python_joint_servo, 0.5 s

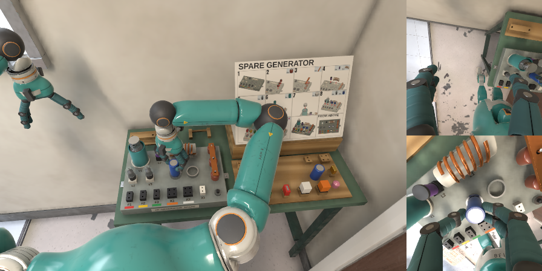R joints 120 64 -67 122 -74 96 32, 407 -115 930, 0 -2 -100, -58 -82 2, 25, tips 0 -21 145, 12 21 146, -12 22 146. L joints 147 71 -84 85 -62 109 -40, 507 216 1109, 0 0 -100, 0 -100 0, 126, tips 0 75 145, 12 -74 147, -12 -74 147. Torso joints 361. Base. Camera -87 -134 1621, 65 -11 -75, -18 -98 -1
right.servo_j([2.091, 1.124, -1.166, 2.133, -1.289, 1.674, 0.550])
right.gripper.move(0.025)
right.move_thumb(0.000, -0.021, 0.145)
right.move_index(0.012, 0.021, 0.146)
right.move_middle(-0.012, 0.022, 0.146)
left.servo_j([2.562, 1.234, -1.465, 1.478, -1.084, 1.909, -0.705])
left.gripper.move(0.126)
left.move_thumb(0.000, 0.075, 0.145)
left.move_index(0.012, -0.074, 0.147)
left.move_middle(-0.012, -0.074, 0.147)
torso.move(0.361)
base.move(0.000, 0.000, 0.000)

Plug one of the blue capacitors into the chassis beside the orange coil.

right.servo_j([2.066, 1.120, -1.178, 2.145, -1.319, 1.656, 0.554])
right.gripper.move(0.010)
right.move_thumb(0.000, 0.001, 0.135)
right.move_index(0.012, 0.003, 0.140)
right.move_middle(-0.012, 0.002, 0.139)
